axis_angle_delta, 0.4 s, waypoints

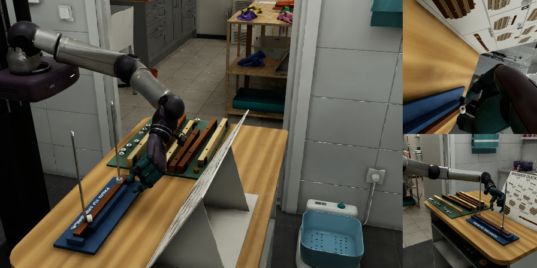R 573 -314 88, -63 -52 -58, 71 -68 -17, 18, tips 15 24 124, 15 69 125, 6 43 74, -10 40 66, -21 39 60. Base. Camera 1011 -1160 689, -26 86 -44, 96 28 0

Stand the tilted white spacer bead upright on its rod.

position: -4.4 -10.1 -1.9; rotation: -0.57 0.54 -0.62 11.1; gripper: 1.8; thumb: 0.0 0.0 0.0; index: 0.0 0.0 0.0; middle: 0.0 0.0 -0.1; ring: 0.0 0.0 -0.1; little: 0.0 0.0 0.0
base: 0.0 0.0 0.0
